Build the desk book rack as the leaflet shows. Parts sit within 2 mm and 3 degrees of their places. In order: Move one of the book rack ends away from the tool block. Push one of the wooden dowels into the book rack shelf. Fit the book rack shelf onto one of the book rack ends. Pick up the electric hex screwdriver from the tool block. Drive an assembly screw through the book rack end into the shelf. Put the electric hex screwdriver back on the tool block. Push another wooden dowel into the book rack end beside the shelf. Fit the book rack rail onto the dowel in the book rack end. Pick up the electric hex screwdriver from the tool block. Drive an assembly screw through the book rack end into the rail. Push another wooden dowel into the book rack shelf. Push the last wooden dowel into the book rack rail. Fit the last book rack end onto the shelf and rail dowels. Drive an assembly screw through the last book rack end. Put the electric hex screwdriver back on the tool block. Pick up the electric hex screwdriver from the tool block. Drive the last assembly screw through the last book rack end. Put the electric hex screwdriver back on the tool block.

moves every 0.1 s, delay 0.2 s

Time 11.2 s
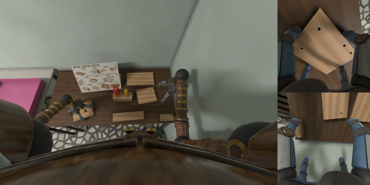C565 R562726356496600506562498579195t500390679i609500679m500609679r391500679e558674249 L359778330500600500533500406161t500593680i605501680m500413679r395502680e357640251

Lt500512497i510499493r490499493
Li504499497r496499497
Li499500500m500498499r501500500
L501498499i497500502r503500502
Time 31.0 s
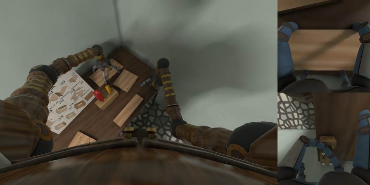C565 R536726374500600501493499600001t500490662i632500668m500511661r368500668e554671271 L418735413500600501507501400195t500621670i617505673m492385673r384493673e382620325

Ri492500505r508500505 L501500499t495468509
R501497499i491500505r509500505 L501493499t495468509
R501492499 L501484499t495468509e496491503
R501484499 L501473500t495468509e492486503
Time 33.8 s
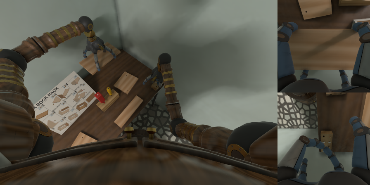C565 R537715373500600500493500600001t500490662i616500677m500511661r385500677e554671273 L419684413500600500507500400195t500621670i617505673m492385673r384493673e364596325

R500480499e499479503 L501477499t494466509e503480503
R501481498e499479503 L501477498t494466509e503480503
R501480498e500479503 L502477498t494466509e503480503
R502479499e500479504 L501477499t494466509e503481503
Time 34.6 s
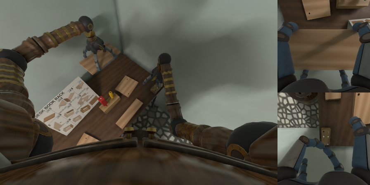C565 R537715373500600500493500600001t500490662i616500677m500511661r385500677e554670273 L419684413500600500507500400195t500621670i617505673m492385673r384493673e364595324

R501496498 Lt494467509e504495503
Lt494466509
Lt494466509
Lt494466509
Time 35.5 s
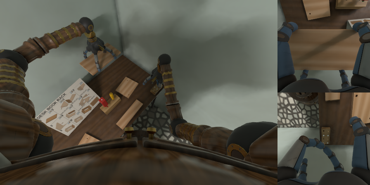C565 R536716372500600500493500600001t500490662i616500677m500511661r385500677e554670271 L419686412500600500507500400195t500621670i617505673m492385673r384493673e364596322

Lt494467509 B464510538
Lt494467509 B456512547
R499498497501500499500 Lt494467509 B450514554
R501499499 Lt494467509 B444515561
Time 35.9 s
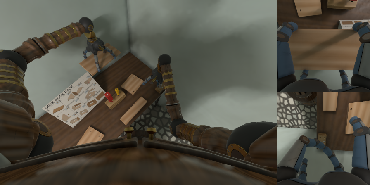C565 R536716371500600500493500600001t500490662i616500677m500511661r385500677e552670268 L418686411500600500507500400195t500621670i617505673m492385673r384493673e361595317

Lt494467509 B440515565
Lt494467509 B437516568
Lt494467509 B436516570
Lt494467509 B436516570
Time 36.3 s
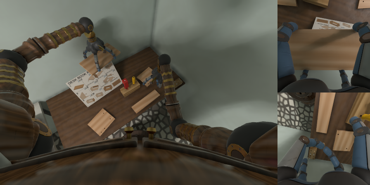C565 R537716372500600500493500600001t500490662i616500677m500511661r385500677e552670269 L419686412500600500507500400195t500621670i617505673m492385673r384493673e361596316

Lt494467509 B438516568
Lt494467509 B441515565
Lt494467509 B446514560
Lt494467509 B452513553
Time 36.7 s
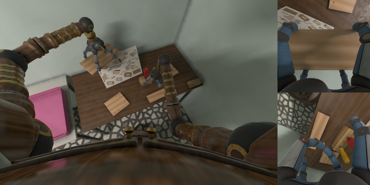C565 R537716373501600500493500600001t500490662i616500677m500511661r385500677e553670271 L419686413500600500507500400195t500621670i617505673m492385673r384493673e362596318

Lt494467509 B459511545
Lt494467509 B468509536
Lt494467509 B477507526
Lt494467509 B486505516
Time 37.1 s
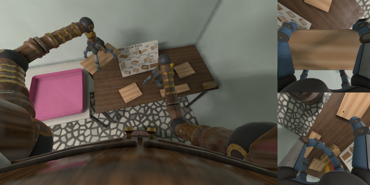C565 R537716374501600500493500600001t500490662i616500677m500511661r385500677e554670273 L419686414500600500507500400195t500621670i617505673m492385673r384493673e365596323

Lt494467509
Lt494467509
Lt494467509
Lt494467509
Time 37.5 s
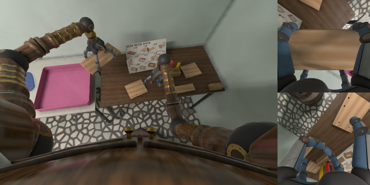C565 R537716374501600500493500600001t500490662i616500677m500511661r385500677e555670274 L419686414500600501507500400195t500621670i617505673m492385673r384493673e366596326

Lt494467509
Lt494467509
Lt494467509
Lt494467509
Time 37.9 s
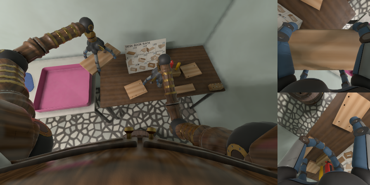C565 R536716372500600500493500600001t500490662i616500677m500511661r385500677e554670271 L418686412500600500507500400195t500621670i617505673m492385673r384493673e364596324

Lt494467509
Lt494467509
R502499497501500500500 L502497498500499500500t494467509
R504497490503500500500 L505496496501496498500t494467509
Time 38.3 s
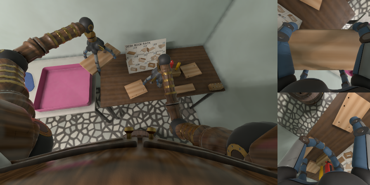C565 R537716373500600500493500600001t500490662i616500677m500511661r385500677e554670272 L419686413500600500507500400195t500621670i617505673m492385673r384493673e365596325

R508495482506500501500 L509495495502492495500t494467509
R514494472511500501500 L515496493503486492500t494467509
R519493464515500501500 L520497491503480489500t494467509
R520492461516500502500 L524498491503478488500t494467509e496522484
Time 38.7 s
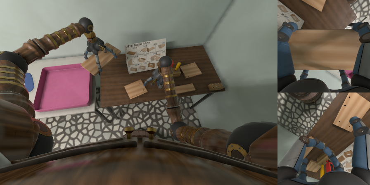C565 R539715368500600507493493600001t500490662i616500677m500511661r385500677e556673259 L421685412505600502517501401195t500621670i617505673m492385673r384493673e363600320

R519492463515500502500 L524498492502478487500t494467509e497523483
R516494472511500501500 L525500492501479485500t494467509e499526481
R511496482507500500500 L525501492500479485500t494467509e500529479
R505499491504500500500 L525503492499478484500t494467509e503531478
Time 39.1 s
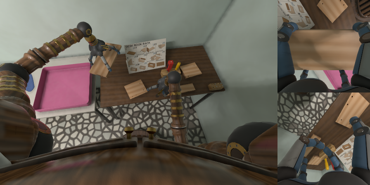C565 R547711354497596529494471595001t500490662i616500677m500511661r385500677e557673231 L432686410522597510550498413195t500621670i617505673m492385673r384493673e361610313

L525504492498479484500t494467509e505532477
L525503491497479483500t494467509e507532477
L526504490496480483500t494467509e510533476
L526504490495481483500t494467509e514534476
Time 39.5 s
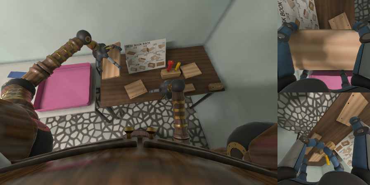C565 R548711351497594534493466594001t500490662i616500677m500511661r385500677e557673226 L444688407540590519573481435195t500621670i617505673m492385673r384493673e363625302

L525505490494481482500t494467509e516534475
L525507491493482481500t494467509e518533475
L525508491493483481500t494467509e522532475
L525509491492484481500t494467509e525531476
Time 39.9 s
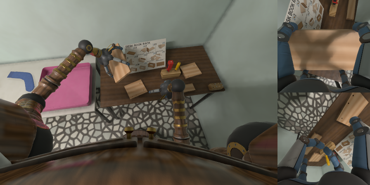C565 R548711351497594534493466594001t500490662i616500677m500511661r385500677e557673226 L455691404557578527581454463195t500621670i617505673m492385673r384492673e369640290

L526509491491485481500t494467509e527530476
L526510491490485480500t494467509e529529477
R502499499 L526512491489486480500t494467509e531527478
L526513491488487480500t494468509e533524480
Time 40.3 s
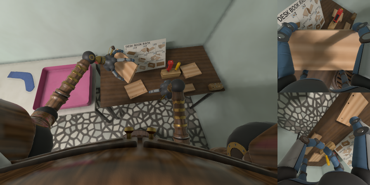C565 R548711351497594534493466594001t500490662i616500677m500511661r385500677e557673226 L467695401571563533569428491195t500620671i617504673m492384673r384492673e381654278

L526513491488488479500t494468509m532540507e535522481
L525514491487489479500t494468509
L526514491487491479500t494468508
L526515491487492479500t494469508
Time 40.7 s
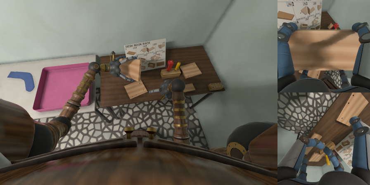C565 R548711351497594534493466594001t500490662i616500677m500511661r385500677e557673226 L478701398581545538541410518195t500620671i617504673m492383673r384491673e397665269

L526517491486493479500t494469508m532541507
L526518491485494479500t494469508
L526518491485495479500t494469508
L526518491486496480500t494469508
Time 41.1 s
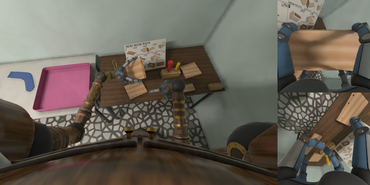C565 R548711351497594534494466594001t500490662i616500677m500511661r385500677e557673227 L490708395588525541506409542195t500619671i617503673m492383672r384491673e413670265

L524518492486498480500t494469508
L519519493489499484500t494469508
L512519496492499489500t494469508
L506517497496499494500t494469508m532542507
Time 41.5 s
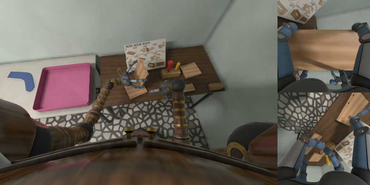C565 R548711351497594534494466594001t500490662i616500677m500511661r385500677e557673227 L501717392591505542477424560195t500619671i617503673m492383672r385491673e420671269

L502514498t494469508
L501508499t494469508
L500501499500500501500t494469508
Lt494469508
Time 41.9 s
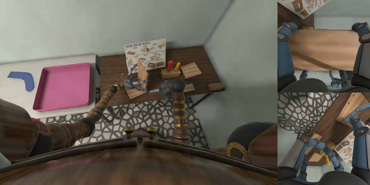C565 R548711351497594534494466594001t500490662i616500677m500511661r385500677e557673226 L504724391590500543470429564195t500619671i617503673m492383672r385490673e420670274

Lt494469508
Lt494469508
Lt494469508
Lt494469508r540534506
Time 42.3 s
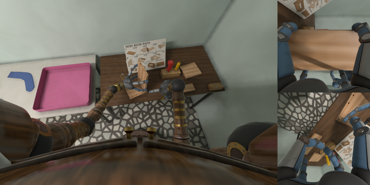C565 R548711351497594534494466594001t500490662i616500677m500511661r385500677e557673226 L504725391590501543470429564195t500619671i617504673m492383673r385490673e420670274

L500498499500500499500t494469508
Lt494469508
Lt494469508
Lt494470508
Lt494470508
R499499499 L499498498t493470508
R498500499 Lt493470508
Lt493470508
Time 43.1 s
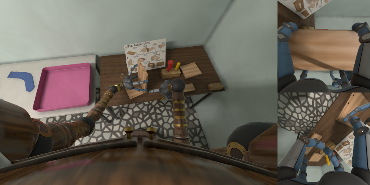C565 R548711351497594534494466594001t500490662i616500677m500511661r385500677e557673227 L503725391590500543470429564195t500619671i617504673m492383673r385490673e420670274

Lt493470508
L499498499t493470508
Lt493470508
L499500499t493470508
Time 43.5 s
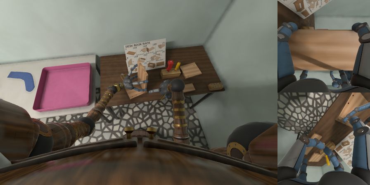C565 R548711351497594534494466594001t500490662i616500677m500511661r385500677e557673227 L503725391590500543470429564195t500619671i617504673m492383673r385490673e420670274

L499504499t493470508
L498506499500499500500t493470508
L499506499t493470508
L500505499t493470508
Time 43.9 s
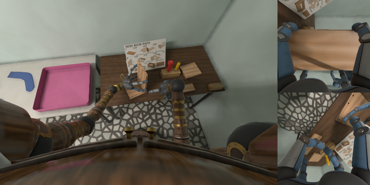C565 R548711351497594534494466594001t500490662i616500677m500511661r385500677e557673226 L502727391590500543470429564195t500619671i617504673m492383673r385490673e420669275

Lt493470508
Lt493470508
Lt493470508
R500499499 Lt493470508
R500499500501498500500 Lt493470508
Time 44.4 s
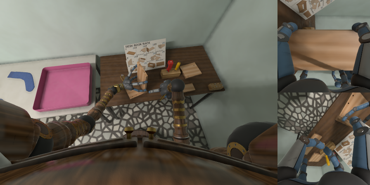C565 R548711351497594534494466594001t500490662i616500677m500511661r385500677e557673227 L503728391590500543469429564195t500620671i617504673m492383673r385491673e421669277

R499498503502494499500 Lt493470508
R497496507504489499500 Lt493470508
R494494513506483498500 Lt493470508
R492492518507478496500 Lt493470508
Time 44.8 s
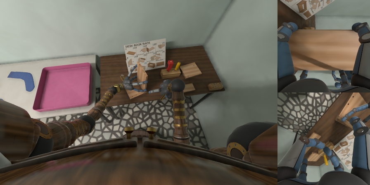C565 R547710353495593537484463592001t500490662i616500677m500511661r385500677e557673227 L503728391590500543469429564195t500620671i617504673m492383673r385491673e421669277

R490489523507475494500 Lt493470508
R488486526507474493500 Lt493470508
R487484526506474492500 Lt493470508
R486482526506475491500 Lt493470508
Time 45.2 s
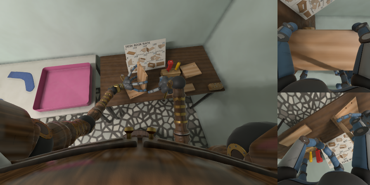C565 R542706364487590543449457575001t500490662i616500677m500511661r385500677e558674234 L502728391590500543469429564195t500620671i617504673m492383673r385491673e421669277

R485481527505475490500 Lt493470508
R484481528504475489500 Lt493470508
R483481527504476489500 Lt493470508
R482481525503476489500 Lt493470508
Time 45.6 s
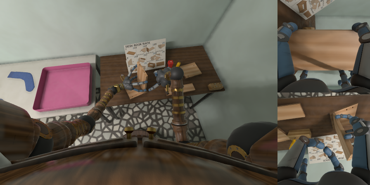C565 R535698376484589543419463545001t500490662i616500677m500511661r385500677e556674249 L502728391590500543469429564195t500620671i617504673m492383673r385491673e421669277

R482481524502475489500 Lt493470508
R482482523501475489500 Lt493470508
R481483522500475489500 Lt493470508
R481483520499475489500 Lt493470508
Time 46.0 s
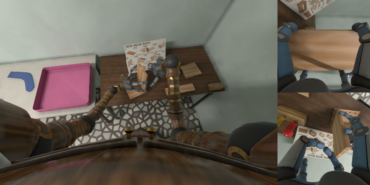C565 R527690387483590540403478509001t500490662i616500677m500511661r385500677e554672266 L502728391590500543469429564195t500620671i617504673m492383673r385491673e421669276

R481484518498475489500 Lt493470508
R480485516497475489500 Lt493470508
R480486515497475490500 Lt493470508
R479488513496475490500 Lt493470508
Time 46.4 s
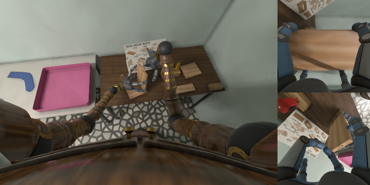C565 R518684395485594531405495471001t500490662i616500677m500511661r385500677e550667284 L502728391590500543469429564195t500620671i617504673m492383673r385491673e421669276

R479490510495475491500 Lt493470508
R479490508495475491500 Lt493470508
R480492506494475491500 Lt493470508
R481493503494478493500e497480531 Lt493470508
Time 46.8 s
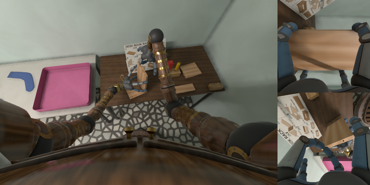C565 R509679400490598519423505436001t500490662i616500677m500511661r385500677e547659300 L503728391590500543469429564195t500620671i617504673m492383673r384491673e421669276

R485495501494484496500e510482528 Lt493470508
R489497500495488497500e523481529 Lt493470508
R492498499496489497500m501471472e525480528 Lt493470508
R494502498495490497500e519481523 Lt493470508
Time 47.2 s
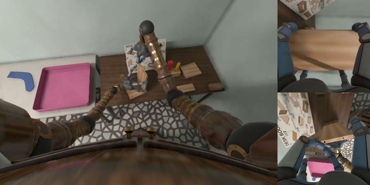C565 R502677401496600508444504417001t500490662i616500677m500511661r385500677e551650313 L503728391590500543469429564195t500620671i617504673m492383673r385491673e421669276

R494508498495491498500e509485517 Lt493470508
R494513499496492499500e502491510 Lt493470508
R496516499 Lt493470508
R500513499 Lt493470508
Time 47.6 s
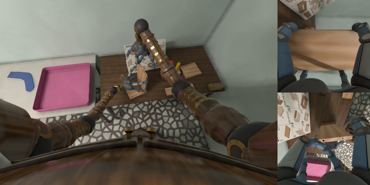C565 R499681401500600500457500410001t500490662i616500677m501511661r385500677e556645320 L502728391590500543469429564195t500620671i617504673m492383673r385491673e421669276

R501507498 Lt493470508
Lt493470508
R501499499500500500500 Lt493470508
Lt493470508
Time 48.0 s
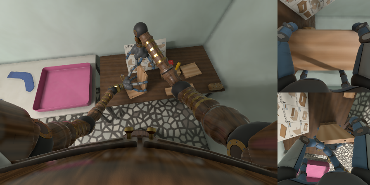C565 R499685401500600500458500409001t500490662i616500677m501511661r385500677e556646319 L502728391590500543469429564195t500620671i617504673m492383673r385491673e421669276

Lt493470508
Lt493470508
Lt493470508
Lt493470508
Lt493470508
Lt493470508
R500500498 Lt493470508
R499503498 Lt493470508
R499505499 Lt493470508
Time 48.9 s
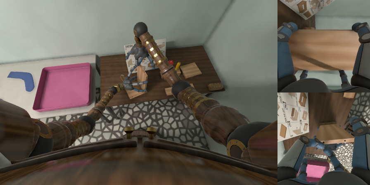C565 R499685401500600500458500409001t500490662i616500677m501511661r385500677e556645319 L502728391590500543469429564195t500620671i617504673m492383673r385491673e421669276

R499505499 Lt493470508
R500504499 Lt493470508
R501504499 Lt493470508
R501503499 Lt493470508
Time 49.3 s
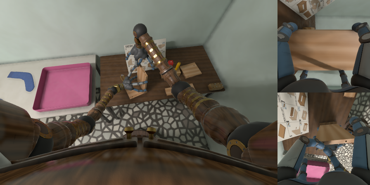C565 R498687401500600500458500409001t500490662i616500677m501511661r385500677e555646318 L503728391590500543469429564195t500620671i617504673m492383673r385491673e421669276

Lt493470508
Lt493470508
Lt493470508
Lt493470508
R500502498 Lt493470508
R500504498 Lt493470508
R501507498 Lt493470508
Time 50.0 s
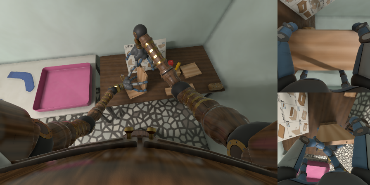C565 R498688401500600500458500409001t500490662i616500677m501511661r385500677e555646318 L503728391590500543469429564195t500620671i617504673m492383673r384491673e421669276

R501510499 Lt493470508
R500511500 Lt493470508
R500512500 Lt493470508
R500512499m499471472 Lt493470508
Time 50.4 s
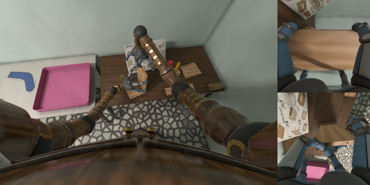C565 R498690401500600500458500409002t500490662i616500677m501511660r385500677e555646318 L503728391590500543469430564195t500620671i617504673m492383673r385491673e421669277

Lt493470508
Lt493470508
Lt493470508
Lt493470508
Lt493470508
R500505499 Lt493470508
R500502499 Lt493471508
R500500499 Lt493471508
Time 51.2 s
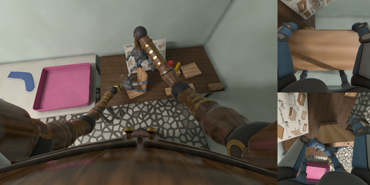C565 R498691401500600500458500409002t500490661i616500677m501512661r385500677e555647318 L503728391590500543469429564195t500620671i617504673m492383673r384491673e421669277

R500498498t500512490m499480484 Lt493470508
Rt500502498m500496497 Lt493470508
Rt500499500m500501500 Lt493471508
Rt500499500m501502500 Lt493470508
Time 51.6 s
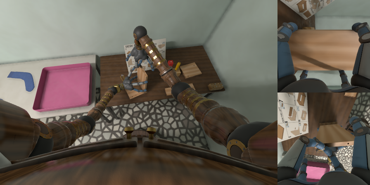C565 R498690401500600500458500409002t500490661i616500677m501511661r385500677e555647318 L502728391590500544469429564195t500620671i617504673m492383673r384491673e421669276

Rt500499499m501502500 Lt493470508
R501499498t500498499m500503500 Lt493470508
Rt500497499 Lt493470508
Lt493470508
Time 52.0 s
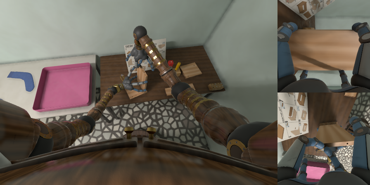C565 R498690400500600500458500409007t500487662i616500677m501513661r385500677e556647317 L502728391590500544469429564195t500620671i617504673m492383673r385491673e421669275

Lt493470508
Rt500498501i515500492m500501501r485500492 Lt493470508
R501498499i520500489m499502501r483500491 Lt493470508
R501494499i520500488r483500490 Lt493470508
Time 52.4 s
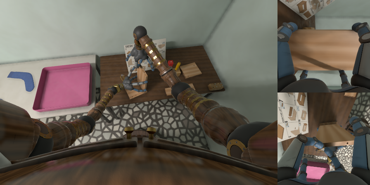C565 R498690400500600500458500409011t500484661i616500677m501515661r384500677e556647317 L502728391590500543469429564195t500620671i617504673m492383673r385491673e421669276

R501491499t500499501i515500489r484500489 Lt493470508
R500490499i511500492r487500490 Lt493471508
R500491499i507500494r491500493 Lt493471508
Ri504500497 Lt493470508
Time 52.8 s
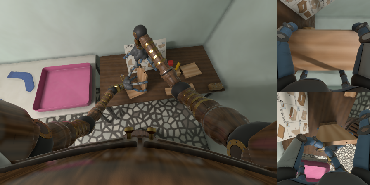C565 R498687400500600500458500409015t500483662i640500662m500517662r361500663e556646318 L503728391590500543469429564195t500620671i617504673m492383673r384491673e421669276

Ri502500498r497500497 Lt493470508
Rt500501500m500499500 Lt493470508
Rt500505500m500496500 Lt493471508
Lt493471508
